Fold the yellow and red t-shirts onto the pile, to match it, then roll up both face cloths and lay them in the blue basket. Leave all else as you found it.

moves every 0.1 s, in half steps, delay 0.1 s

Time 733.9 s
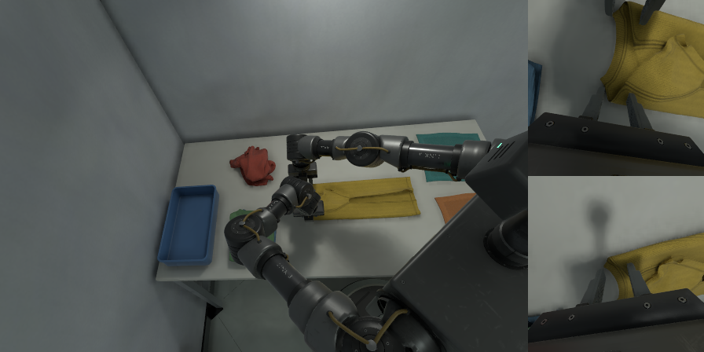C556 R507765405505599486600495498039e551673378 L509765374505597524600495498040e465675316

R502504498e504498507 L501506504500498500500
R501508496e504498509 L501508506
R500508498e504498507 L501510506
R500510500e503500505 L501508504
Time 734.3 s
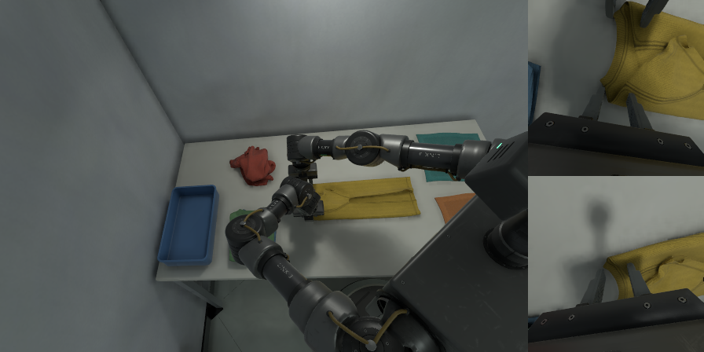C556 R507766404505599486600495498039e552673379 L509766375505597524600495499040e466676317

R500508500e503500505 L498510502
R500508500e503500505 L498508500
R500508500e503500504 L500508500
R500510500e502502502 L500508500
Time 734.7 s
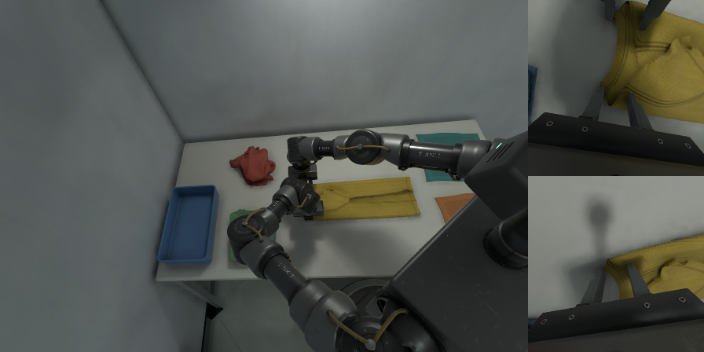C556 R507767404505599486600495498039e552673380 L509768375505597524600495499040e467677317

R502510500e502506498 L500510500
R500510498 L500510500
R500500500 L500500500
hold
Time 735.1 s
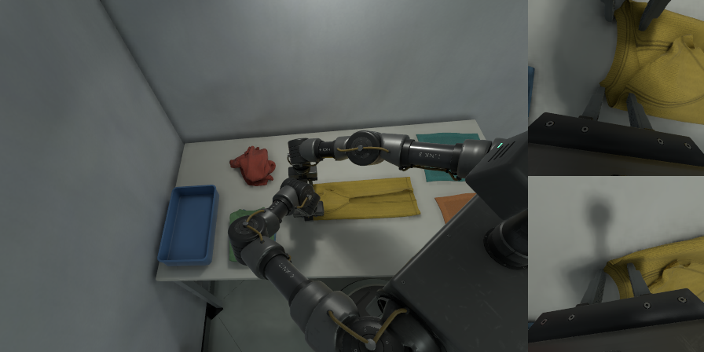C556 R507769404505599486600495498039e552673380 L509769375505597524600495499040e467678317

hold
hold
hold
hold
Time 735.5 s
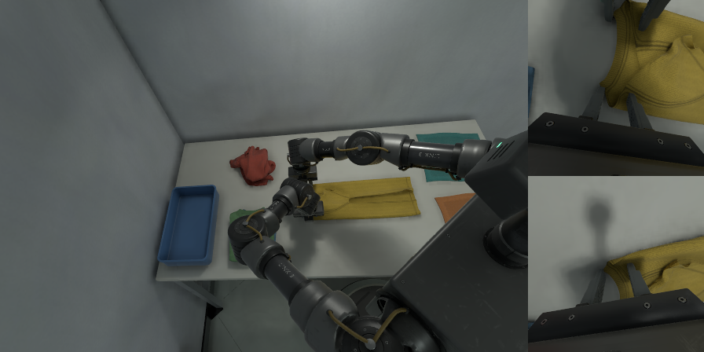C556 R507769404505599486600495499039e552673380 L509768375505597524600495499040e467678317

hold
R500502500 L500502500
R500504500 L500504498
R500506498
L500506500
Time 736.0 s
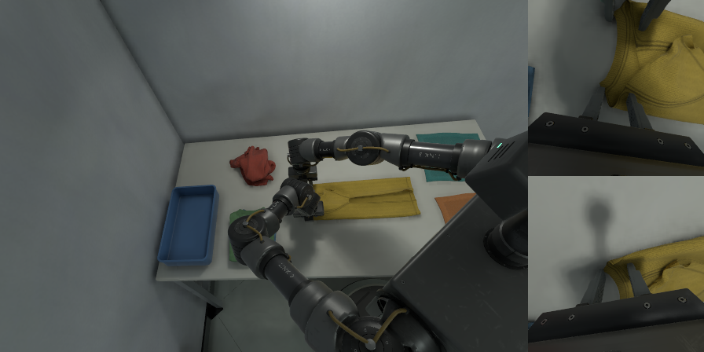C556 R507769404505599486600495498039e552673380 L509769375505597524600495499040e467678317

hold
R500506500500498500496 L500506500498500500496
R502506500
R504506499500500500492 L502506500500500500492
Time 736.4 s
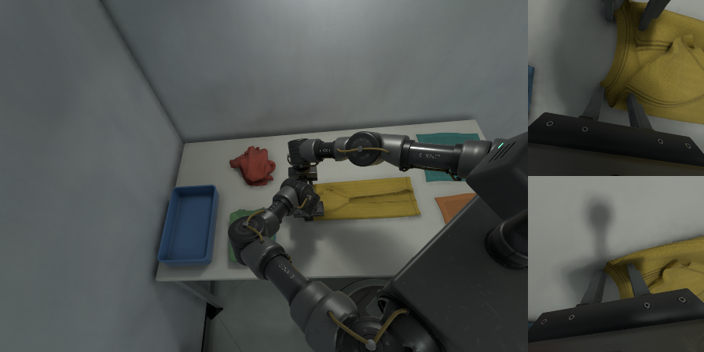C556 R507769404505599486600495499039e552673380 L509769375505597524600495499039e467678317

L504506499
R504508501500500500495 L504506499500500500496
R506508501 L504506501
R506506499498500500496 L504506501498500500495
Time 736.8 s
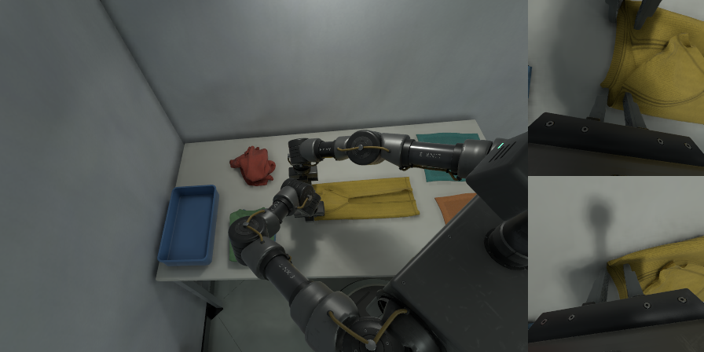C556 R508769404505599487600495499027e553673381 L510769375506597525600494499027e467678317

R506506499 L506506501
R506508499498500500495 L504508501498500502496
R506508501 L506506499
R506508501500500500495 L504506499500500500495
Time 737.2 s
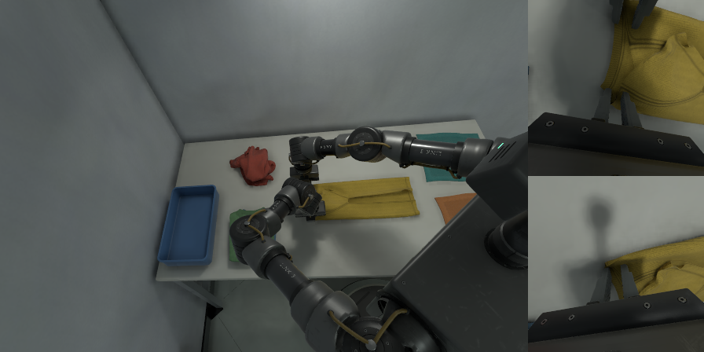C556 R509769404505599486600495499018e554672383 L511769375506597524600494499018e468678317

R506508499 L506508501
R506508499500500500496 L504506501500500500496
R506506499 L506506501
R506508501500500500497 L506508499498500500497
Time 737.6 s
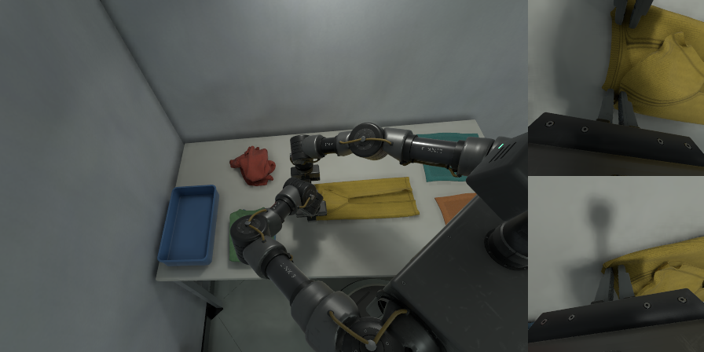C556 R510769404505599487600495499010e555671385 L512768375506597524600494499010e468678318

R506508501 L506506499
R506508501 L506506499
R508508500 L506506501
R508506500498500500495 L506508501
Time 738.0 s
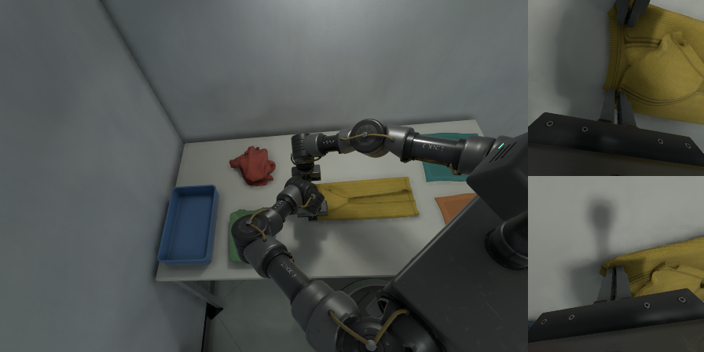C556 R510769404505599487600495499004e556670387 L513768375505597524600494500007e469678318

hold
L502506500
R502508500 L502506500
hold
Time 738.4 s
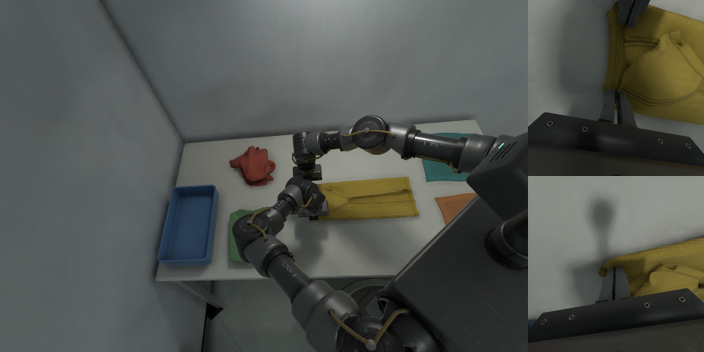C556 R511769404504599486600495499002e557670389 L514768375505597524600495500006e469678318

hold
hold
hold
R502498500 L502498500500502500500
R504490499500500498500 L502490500
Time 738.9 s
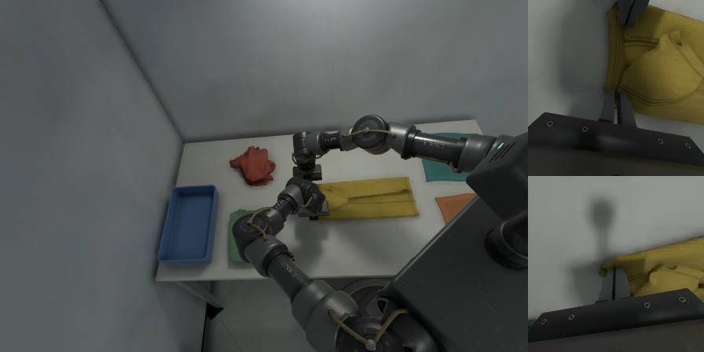C556 R511769404504599486600495499002e558670389 L514768375505597524600494500006e469678318

R504484501 L504484499
R504480501 L504480501
R504478499 L504480499
R502478500 L504480499500502502500
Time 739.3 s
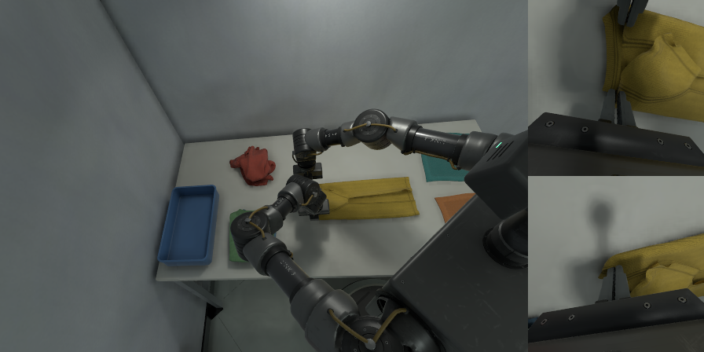C556 R512765404505599486600495499002e559667391 L514765375506597524600494499006e469677319

R502486500 L502488500
hold
L500500500500500500490
hold
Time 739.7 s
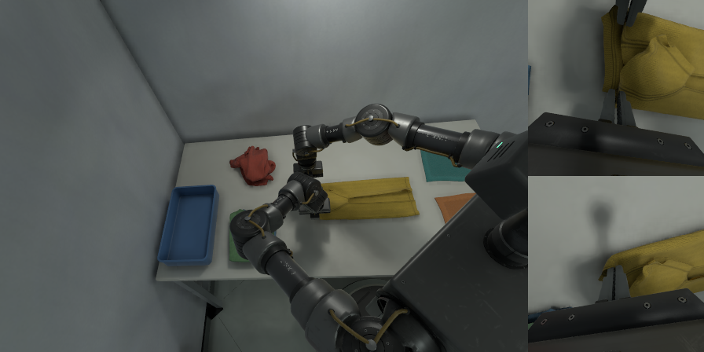C556 R512763404505599486600495499002e560665394 L515763375505597524600495498006e469675319

hold
hold
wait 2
R506482501501500504500 L504480499500498500500
R512462499502500510500 L510460498
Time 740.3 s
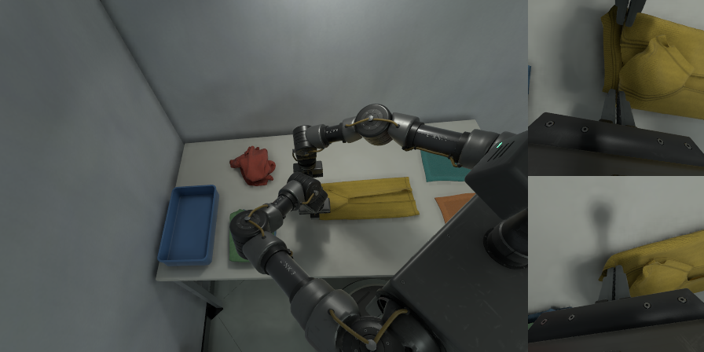C556 R512763404505599486600495499002e560665394 L515763375505597524600495498004e469675319

R519446502501500514500 L516448501
R527448501499500516500 L523450501
R529450500499500516500 L525452501
R531452500499500516500 L528454498500498498500
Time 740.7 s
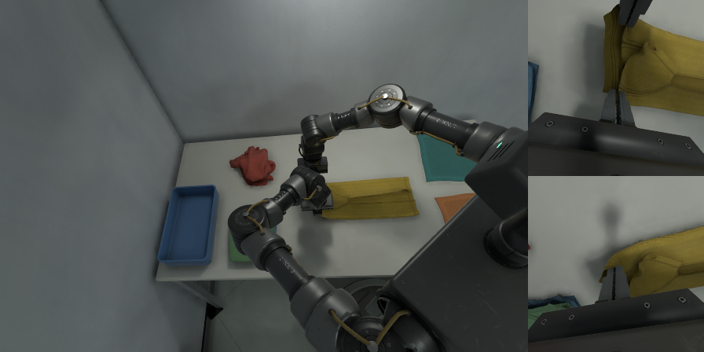C556 R516755404497599487600503499002e572657406 L517755375505597524600495499004e469670321

R535454499499500516500 L532456497
R543454499502500518500 L538456498500500498500e518460525
R551452499502500520500 L547454500e525448532
R559456498502500520500 L553456501500500498500e530438535
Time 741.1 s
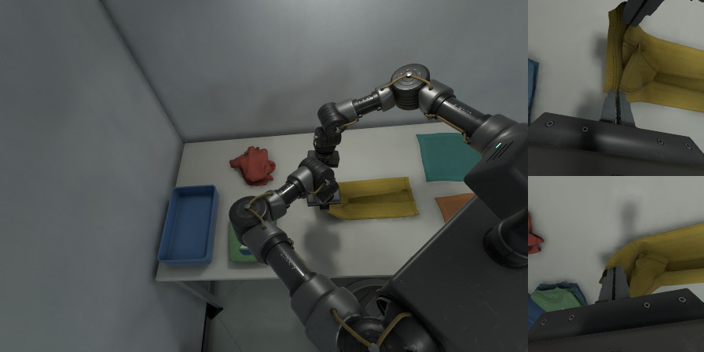C556 R522745404485598488599515499002e589652417 L523745375506597525600494499004e471664325

R561462497502500520500 L557464498e536446533
R561472497502500520500 L555472499e539462531
R557480498502500518500 L553482497500500498500
R555490499503500516500 L551488498
